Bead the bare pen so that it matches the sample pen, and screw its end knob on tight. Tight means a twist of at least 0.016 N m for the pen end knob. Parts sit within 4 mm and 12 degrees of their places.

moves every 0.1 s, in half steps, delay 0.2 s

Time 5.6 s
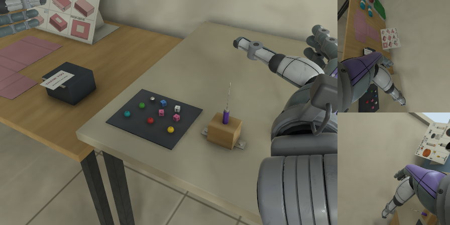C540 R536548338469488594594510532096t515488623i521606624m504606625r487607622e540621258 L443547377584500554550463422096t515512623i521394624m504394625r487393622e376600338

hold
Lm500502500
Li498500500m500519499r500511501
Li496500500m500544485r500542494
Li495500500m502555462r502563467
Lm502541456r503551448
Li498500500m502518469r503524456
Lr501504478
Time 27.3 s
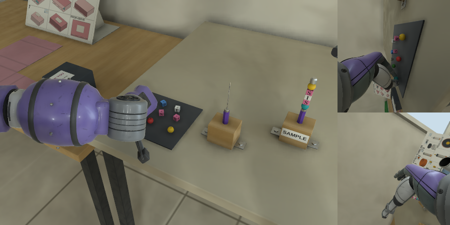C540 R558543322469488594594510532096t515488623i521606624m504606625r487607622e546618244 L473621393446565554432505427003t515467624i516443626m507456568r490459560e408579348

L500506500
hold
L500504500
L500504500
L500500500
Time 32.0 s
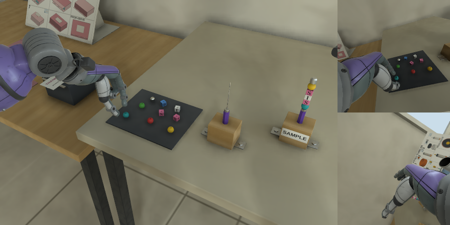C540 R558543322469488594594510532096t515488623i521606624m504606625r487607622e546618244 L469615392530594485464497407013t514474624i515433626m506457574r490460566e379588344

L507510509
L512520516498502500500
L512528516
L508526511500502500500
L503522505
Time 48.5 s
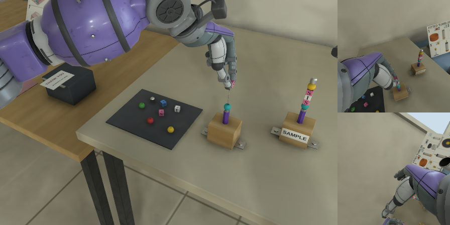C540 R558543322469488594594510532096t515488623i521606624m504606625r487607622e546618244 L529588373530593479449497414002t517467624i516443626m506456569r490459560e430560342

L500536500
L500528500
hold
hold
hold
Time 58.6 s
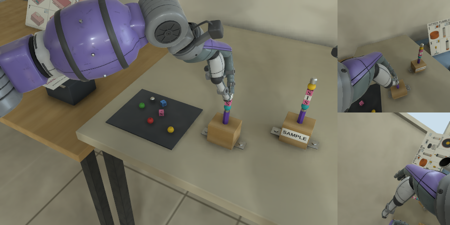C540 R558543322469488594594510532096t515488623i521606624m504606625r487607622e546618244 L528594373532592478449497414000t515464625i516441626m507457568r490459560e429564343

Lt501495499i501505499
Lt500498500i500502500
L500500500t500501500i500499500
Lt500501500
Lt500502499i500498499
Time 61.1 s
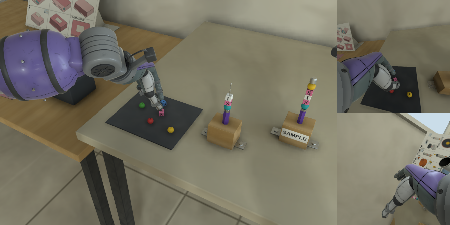C540 R558543322469488594594510532096t515488623i521606624m504606625r487607622e547618244 L492613391537593495495497400013t515473624i515433626m507456574r490460566e400573349

L500500500
hold
hold
L504510511500502500500
L507520519500504500500
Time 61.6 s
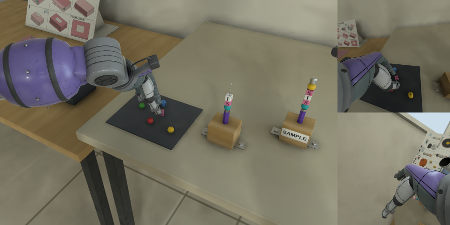C540 R558543322469488594594510532096t515488623i521606624m504606625r487607622e547618244 L492615392537593497499497400013t515473624i515433626m507456574r490460566e400573349

L505528519
L504526513500502500500
L501524506
L501518504
L500510502
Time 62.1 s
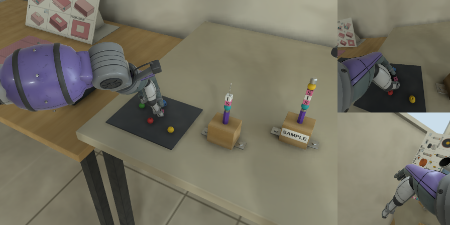C540 R558543322469488594594510532096t515488623i521606624m504606625r487607622e547618244 L493621395536593496497497400013t515473624i515433626m507456574r490460566e402577349

hold
hold
Lt500497500i500504500
Lt500495500i500506500
Lt500495500
Lt500495500i501507500
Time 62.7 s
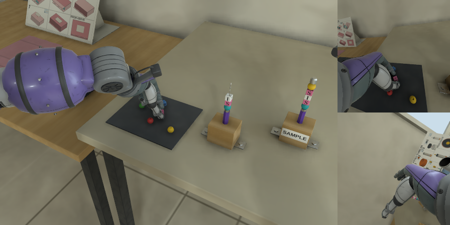C540 R558543322469488594594510532096t515488623i521606624m504606625r487607622e547618244 L493622396536593496497497400009t515470624i515436626m507456574r490460566e402577349

Lt500496500i501506500
Lt500496500i501507500
Lt500499500i500503499
Lt500495498i501506497m500500499r500500499
Li501506497m500500497r500500497
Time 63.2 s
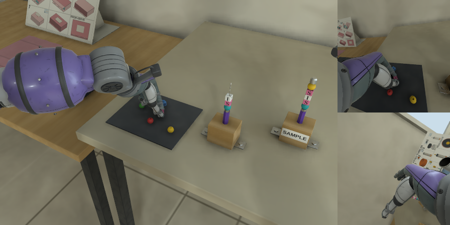C540 R558543322469488594594510532096t515488623i521606624m504606625r487607622e547618244 L493622396536593496497497400002t515466625i516442627m507456574r490460566e402577349

Lt501494498
Li501506499m500500497r500500497
Lm500500497r500499498
Lt500495499
L500498500
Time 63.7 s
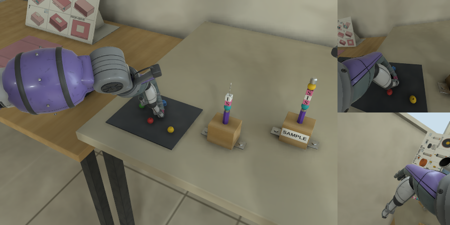C540 R558543322469488594594510532096t515488623i521606624m504606625r487607622e547618244 L493622395536593496497497400001t515466624i516443626m507456570r490460562e402577349

L502486500e500488500
L502470498500502500500e500478502
L507452497500508500500e498472502
L509444493500516500500e499468504
L520424489500520500500e506464501
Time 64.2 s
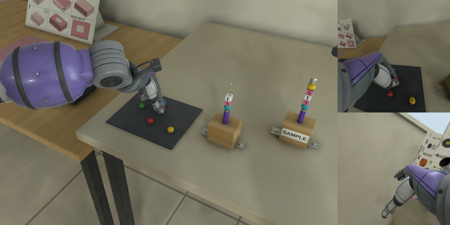C540 R558543322469488594594510532096t515488623i521606624m504606625r487607622e546618244 L493617395536593495495497400002t515466624i516443626m507456569r490459561e402574349

L529416482500522500500e518460501
L543412474500522500500
L550420470500522500500
L561422463500524500500t501494499i500505499m500500499r500500499
L565430460500522500500
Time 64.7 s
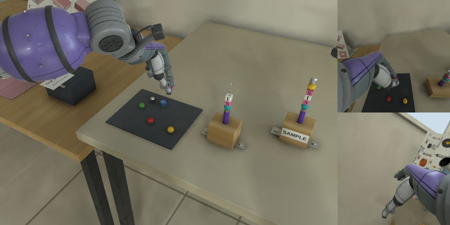C540 R558543322469488594594510532096t515488623i521606624m504606625r487607622e546618244 L502596390535593489476497403002t515466624i516443626m507456569r490459561e408564349

L570444457500522500500
L570456457500522500500
L563472462500522500500e556482481
Re500500500 L554484466500520500500e545486483
L543496473500516498500e534494487
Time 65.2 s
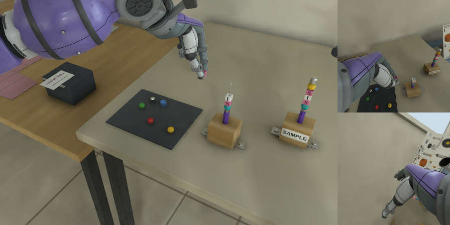C540 R558543322469488594594510532096t515488623i521606624m504606625r487607622e546618244 L519583379531593482457496410001t515465625i516442626m507456568r490459560e423557345

L534506479500512498500
hold
L505502497500502500500
L500500500
hold
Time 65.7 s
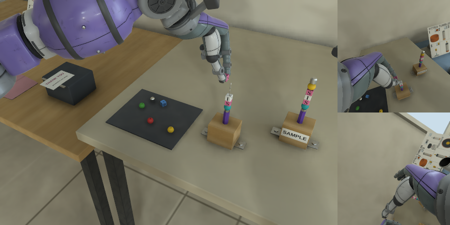C540 R558543322469488594594510532096t515488623i521606624m504606625r487607622e546618244 L526582375530593479449497414001t515465625i516442626m507456568r490459560e428557343

hold
hold
L502500498
L507500497
L511500496
L511500496
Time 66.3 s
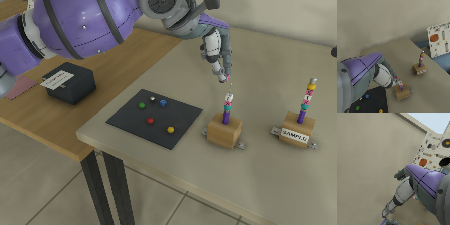C540 R558543322469488594594510532096t515488623i521606624m504606625r487607622e546618244 L526582374530593479449497414001t515465625i516442626m507456568r490459560e429557342

L509500497
L507502497
L507504497
L504506499
L500506500
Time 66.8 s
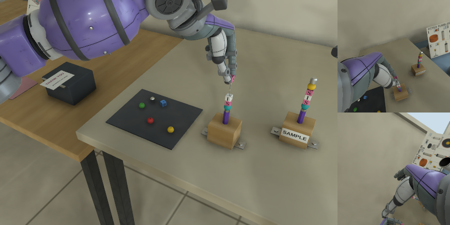C540 R558543322469488594594510532096t515488623i521606624m504606625r487607622e546618244 L529583373530593479449497414001t515465625i516442626m507456568r490459560e431557341

L498508500
L500508500
L500508500
L500508500
L500508500
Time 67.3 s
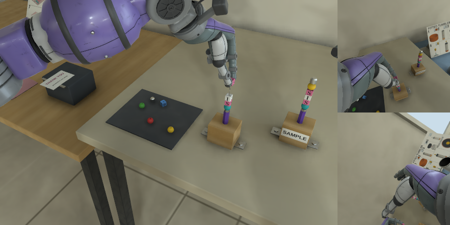C540 R558543322469488594594510532096t515488623i521606624m504606625r487607622e546618244 L529585373530593479449497414001t515465625i516442626m507456568r490459560e431558341

hold
hold
hold
L500512500
L500526500
L500530500
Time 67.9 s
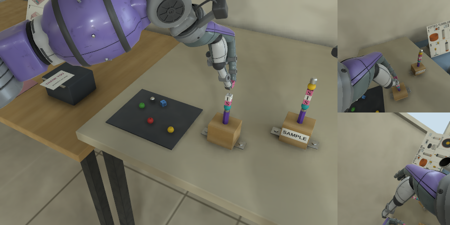C540 R558543322469488594594510532096t515488623i521606624m504606625r487607622e546618244 L529586373530593479449497414001t515465625i516442626m507456568r490459560e431559342

L500522500
L500512500
hold
hold
L500500500t501497499i501503499
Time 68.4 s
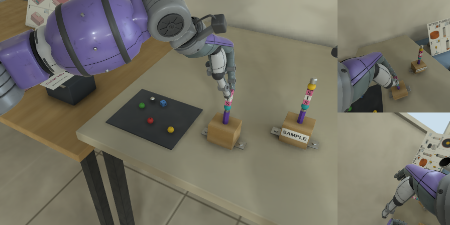C540 R558543322469488594594510532096t515488623i521606624m504606625r487607622e546618244 L529591373530593479449497414001t515466625i516442626m507456568r490459560e430561342

Lt500499500i500501500
Lt500501500i500499500
Lt500502500i500498500
Lt500502500i500498500
Lt500503500i499497500
Lt500507500i499491499m500500502r500500502
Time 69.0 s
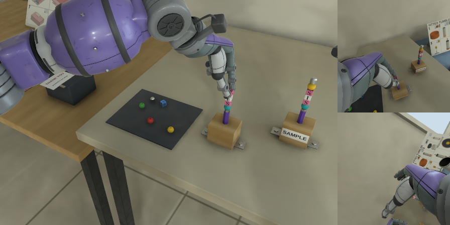C540 R558543322469488594594510532096t515488623i521606624m504606625r487607622e546618244 L529591373530593479449497414004t515468625i516441627m507456568r490459560e430561342

Lt500505500i499493499m500501503r500501504
Lm500501504r500501504
Lm500501503r500500503
L491500505m499500502r500500502
L476500512m499499502
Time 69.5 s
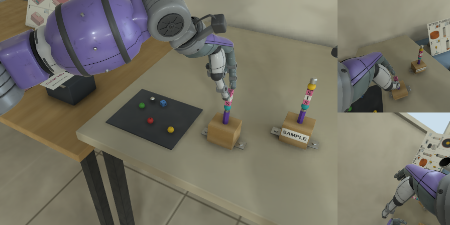C540 R558543322469488594594510532096t515488623i521606624m504606625r487607622e546618244 L529591373530593479449497414013t515473625i515433626m507457572r490460564e430561342

L454502519500498500500i500501500
L438508520500492500500e440504523
L426522516500488502500e425506524
L415538511500484502500
L416554503500484502500
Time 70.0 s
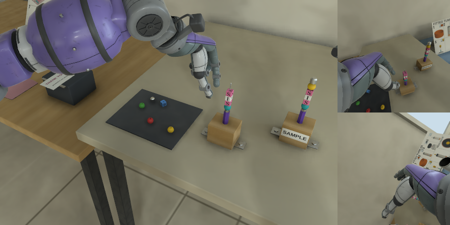C540 R558543322469488594594509532096t515488623i521606624m504606625r487607622e546618244 L517593377531593481453497412014t515473625i515433626m506456574r490460566e418562347

L421558497500482502500
L434568493500482502500
L453562492500482502500
L469558493500482502500
L483546495500484502500
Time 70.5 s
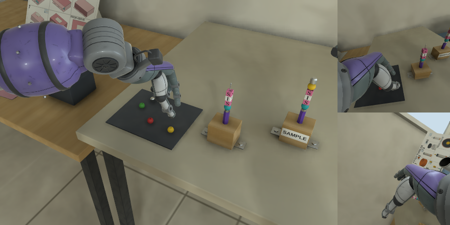C540 R558543322469488594594510532096t515488623i521606624m504606625r487607622e547618244 L499608377533594486468497405014t515473625i515433626m506456574r490460566e400571349

L492532497500488502500e500508498
L498516500
hold
hold
hold
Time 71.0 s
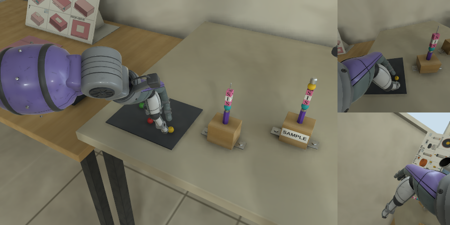C540 R558543322469488594594510532096t515488623i521606624m504606625r487607622e546618244 L496615376533594489476497403014t515473625i515433626m506456574r490460566e399574349

L505508509
L509518518
L509526518498502500500
L508528513
L503524507
L502518502
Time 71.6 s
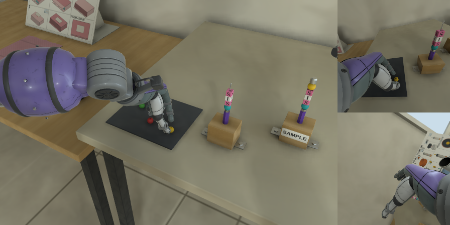C540 R558543322469488594594510532096t515488623i521606624m504606625r487607622e546618244 L498619379533594488475496403014t515473625i515433626m506456574r490460566e401576349

L500508500
hold
hold
Lt500495500i500504500
Lt500493500i500506500
Li500506500
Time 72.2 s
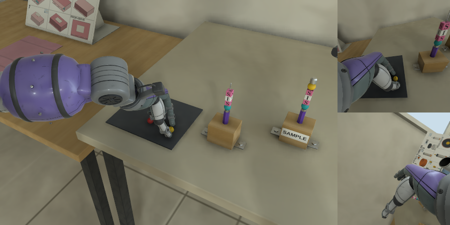C540 R558543322469488594594510532096t515488623i521606624m504606625r487607622e546618244 L498622380533594488475496403013t515473625i515434626m506456574r490460566e401577349

Lt500493500i501507500
Lt500494500i501507500
Lt500497499i500504499
L500502500t501494498i501506498m500500499r500500499
Li501506497m500500497r500500497
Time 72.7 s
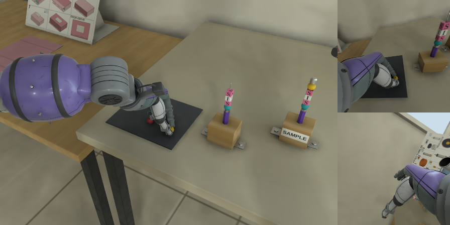C540 R558543322469488594594510532096t515488623i521606624m504606625r487607622e546618244 L498621380533594488475496403002t515466626i516441627m506456574r490460566e401577349

Lt501491498i501507498
Lt501492498m500500497r500500497
Lm500500497r500500497
hold
Lm500500497r500499498
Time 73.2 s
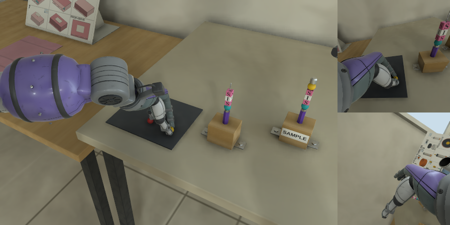C540 R558543322469488594594510532096t515488623i521606624m504606625r487607622e546618244 L498622380533594488475496403001t515465625i516442626m506456571r490460562e401577349

L500498500
L500486500
L502470500
L504448499502504500500
L511432498500506500500e508460503
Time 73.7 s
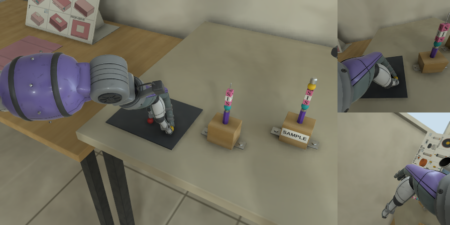C540 R558543322469488594594510532096t515488623i521606624m504606625r487607622e546618244 L498619380533594488475496403001t515465625i516442626m506456568r490459560e401576349

L519416497500508500500e516450503
L527408496500508500500e526448500
L538404492500508500500
L548404490500508500500
L563414488500508500500
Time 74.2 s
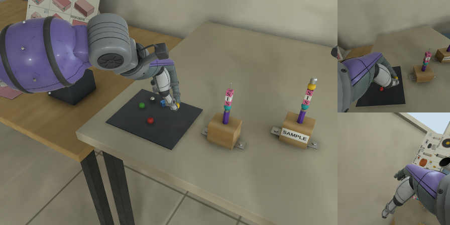C540 R558543322469488594594510532096t515488623i521606624m504606625r487607622e547618244 L504598379532594486469497405001t515465625i516442626m506456568r490459560e406565349

L571430485500508500500
L574450484500508500500
L565472486500506500500
L552490490500504500500
L540500492502504500500e535490483
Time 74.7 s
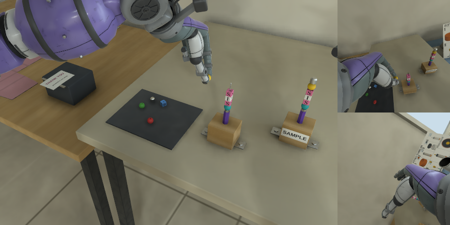C540 R558543322469488594594510532096t515488623i521606624m504606625r487607622e547618244 L520582375530594484463496407001t515465625i516442626m506456568r490459560e425556344

Re498500500 L521504497
hold
L500498500500500498500
hold
hold
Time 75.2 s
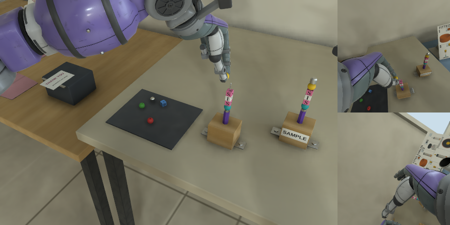C540 R558543322469488594594510532096t515488623i521606624m504606625r487607622e546618244 L526582374530594484461496408001t515465625i516442626m506456568r490459560e430554342

L504498499
L509500497
L511500498
L511502498
L509500495
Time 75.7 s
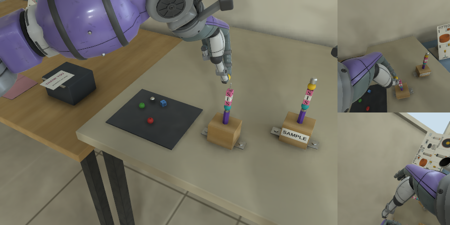C540 R558543322469488594594510532096t515488623i521606624m504606625r487607622e546618244 L527582374530594484461497408001t515465625i516442626m506456568r490459560e431554341

L507502495
L504504499
L502506500
L502506500
L500506500
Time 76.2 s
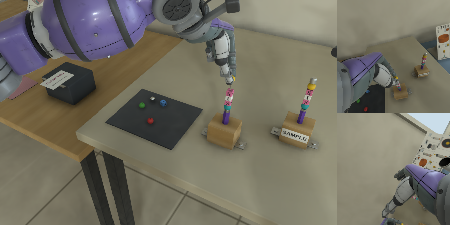C540 R558543322469488594594510532096t515488623i521606624m504606625r487607622e546618244 L529583373530594484461497408001t515465625i516442626m506456568r490459560e432555340

L500508500
L500510500
L500512500
L500510500
L500510500
